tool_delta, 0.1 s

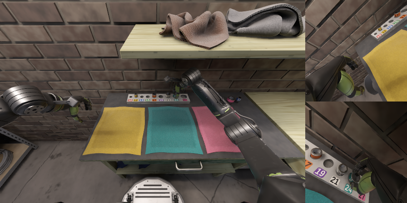R 154 436 498, -1 100 0, 1 0 100, 27, tips 15 26 124, 24 68 125, 7 68 125, -10 43 56, -22 42 51. L -328 391 304, -1 100 0, 0 0 -100, 60, tips 15 -9 124, 24 -84 125, 6 -84 125, -10 -40 66, -22 -39 60. Base. Head 0 45. Camera 1278, 0 71 71, 100 0 0

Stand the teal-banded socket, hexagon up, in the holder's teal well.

R500500501500500500485t500511497i498494499m500496499r500499500l501499500 L500500500500500500501t500500500i500500500m500500500r500500500l500500500 B500500500 E499500
